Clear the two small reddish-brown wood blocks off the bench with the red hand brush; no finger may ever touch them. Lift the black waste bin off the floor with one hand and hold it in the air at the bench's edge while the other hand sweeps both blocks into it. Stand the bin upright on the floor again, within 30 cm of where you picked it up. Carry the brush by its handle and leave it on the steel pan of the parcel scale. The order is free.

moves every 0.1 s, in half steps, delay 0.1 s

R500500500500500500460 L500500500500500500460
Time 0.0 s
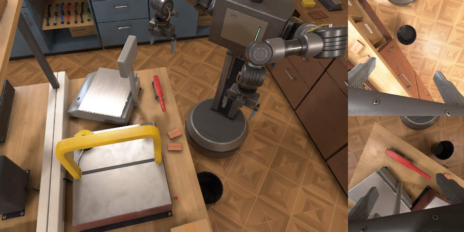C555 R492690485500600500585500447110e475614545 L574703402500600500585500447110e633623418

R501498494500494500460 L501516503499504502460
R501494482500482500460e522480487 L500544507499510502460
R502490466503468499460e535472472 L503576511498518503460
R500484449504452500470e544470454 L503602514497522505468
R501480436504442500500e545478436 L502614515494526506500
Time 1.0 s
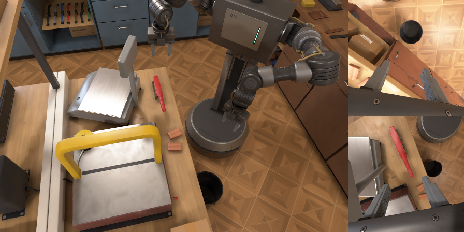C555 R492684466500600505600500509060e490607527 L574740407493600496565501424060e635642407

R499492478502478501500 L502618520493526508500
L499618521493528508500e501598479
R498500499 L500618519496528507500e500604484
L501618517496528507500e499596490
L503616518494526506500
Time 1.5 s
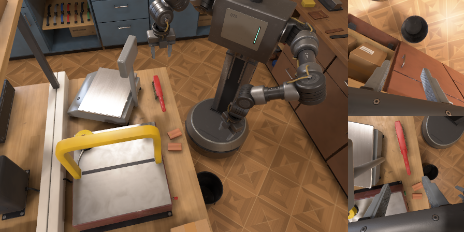C555 R492682462499600506598500522060e495606521 L574768412487599494546501411060e634663403

L502618520493526508500
L502616520494526506500e505602503
L502618520494528506500e512608507
L502618520496528507500e511604513
L503618518495528509500e515604518
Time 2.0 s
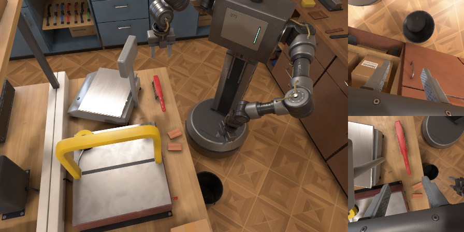C555 R492682462499600506598500522060e495606521 L575796416480598494525499403060e633686403

L503616518493526508500e516604524
L502616520493526508500e513602529
L502618520494528506500e511602537
L502618520496528507500
L502618520496526507500
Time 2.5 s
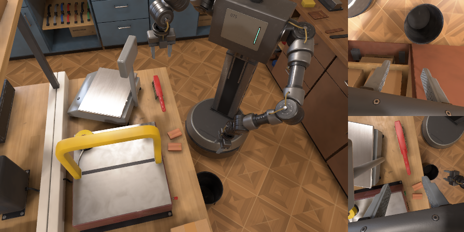C555 R492682462499600506598500522060e495606521 L575824421474596495503496400060e636710409

L500614519495526509500e500592554
L500600516494524506500
L502580513495520504500
L499548509498512503500
L502524504
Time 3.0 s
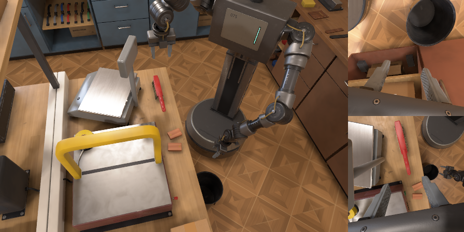C555 R492682462499600506598500522060e495606521 L576848425469595497484492402060e635730421

L498504499499500502500
L500500500
hold
L500500500
R500504500e501504503 L500504500e498504499
R500514500e501514503 L500512500e498514499
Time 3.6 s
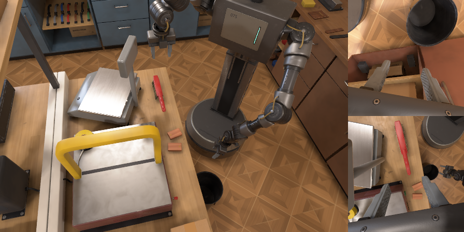C555 R492682462499600506598500522060e495606521 L576850425468595497484491402060e635732423

R500524500e501524503 L500524500e501524498
R500534500e499534502 L500534500e501534498
R500542500e499542502 L500544500e500542500
R500550500e496548502 L500550500e498550503
R500556500e493552500 L500556500e498554508
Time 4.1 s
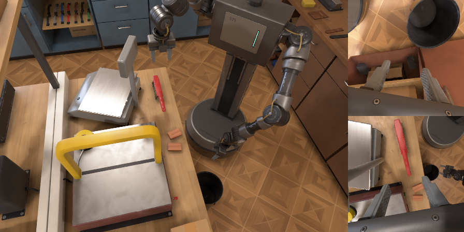C555 R492689462499600506598500522060e495612521 L576856425468595497484491402060e634738423

R500552500e495550501 L500552500e499552506
R500548500e497546501 L500546500e499546502
R502544501e499544502 L500544500e500544500
R502544501e499544502 L500546500e500546500
R502544501e501546503 L500546500e500546500
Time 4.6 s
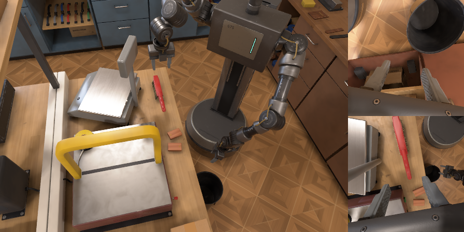C555 R492701462499600506598500522060e494623521 L576868425468595497484491402060e634750424

R500546500e501546503 L500546500e500546500
R500544500e501544503 L500544500e501544498
R500544500e501546503 L500544500e501546498
R500546500e499548502 L499546502e501548498
R500546500e499548502 L500546500e501546498
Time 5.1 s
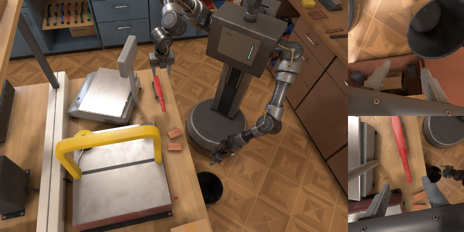C555 R492712462499600506598500522060e494634521 L575879425468595497484491402060e634761424

R500548500e499548502 L500548500e500548500
R500546500e501546503 L500546500e501546498
R500548500e499548502 L500548500e500548500
R500548500e499548502 L502548501e500548500
R500546500e499546502 L500546500e500546500
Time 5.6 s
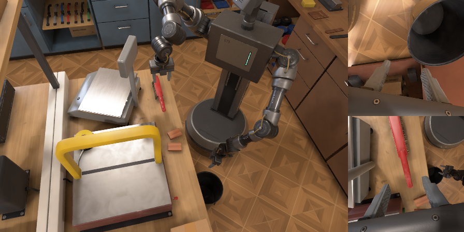C555 R492723462499600506598500522060e494645521 L575890425468595497484491402060e634772424

R500546500e499546502 L500546500e500546500
R500546500e499546502 L500546500e500546500
R502546501e499546502 L500546500e501546498
R500546500e501546503 L500546500e501546498
R500546500e501546503 L500546500e501546498
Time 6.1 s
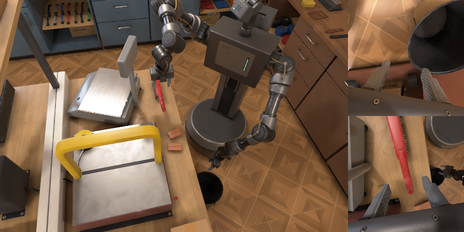C555 R492734462499600506598500522060e494656521 L576901425468595497484491402060e634783424

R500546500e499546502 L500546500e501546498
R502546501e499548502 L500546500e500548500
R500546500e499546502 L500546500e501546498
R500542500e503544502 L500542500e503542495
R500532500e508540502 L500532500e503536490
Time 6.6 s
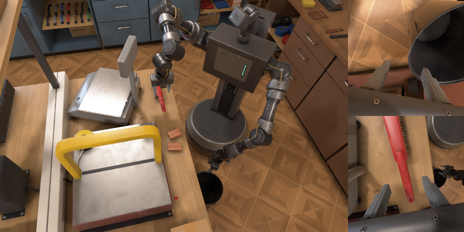C555 R492745462499600506598500522060e494668521 L575912425468595497484491402060e634795424

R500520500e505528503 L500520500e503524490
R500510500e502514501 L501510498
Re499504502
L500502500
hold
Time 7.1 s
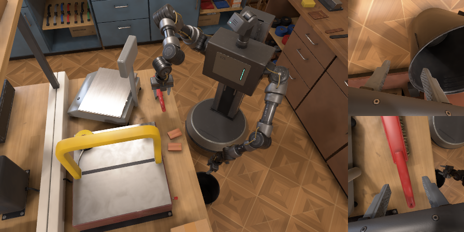C555 R492750462499600506598500522060e495673521 L576917425468595497484491402060e635800422

hold
hold
R498502496 L474500489500508500500
R495502492498500499500 L451502477499516497500e455508520
L436502471499520497500e440510530
R497502498 L446502477499518497500
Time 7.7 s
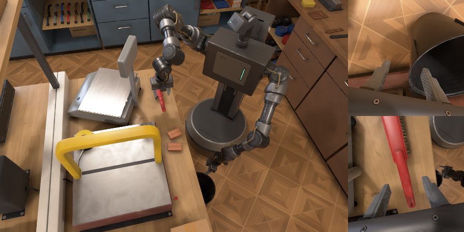C555 R492750461499600506598500522060e495674521 L571917423468595498479491403060e631800424

L465500484498512499500
hold
L498500499
L500500500
hold
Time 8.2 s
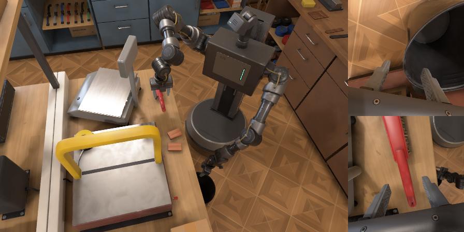C555 R491750461499600506598500522060e495674521 L564917420469595500471491405060e623801428

R500506500 L501504498
R500518500e502516501 L500518500e499518502
R500534500e502532501 L500534500e498534499
R500542500e503542502 L499544502e499544497
R500536500e502538501 L500536500e499536497
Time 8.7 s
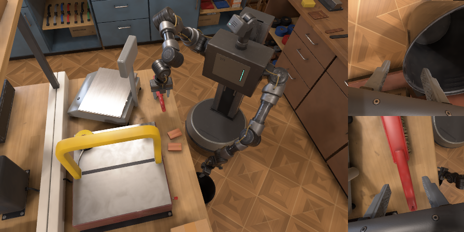C555 R491755461499600506598500522060e495677521 L564922420469595500471491405060e623804429

R500520500e502522501 L500520500e501522498
Re500508500
hold
hold
hold
hold
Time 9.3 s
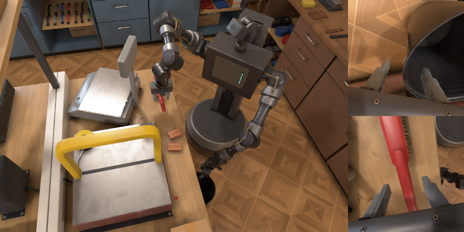C555 R491758461499600506598500522060e495681521 L564925420469595500471491405060e623809428

R502522501 L501524498
R502542501 L502548497
R500552500 L503562499501500498500
R498544499502500501500 L501552498
R502528501 L500530500
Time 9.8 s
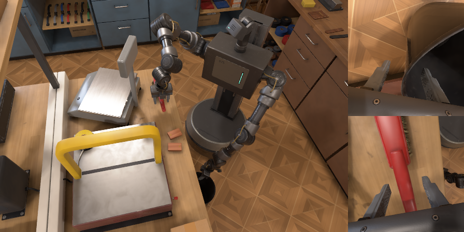C555 R491765461499600506598500522060e492685520 L564934419470595501471492405060e619815437

R502512501
hold
R500500500500500500460 L499500497500500500460
R500500500500500500460 L499500497500500500460
R500500500500500500460 L500500500500500500460
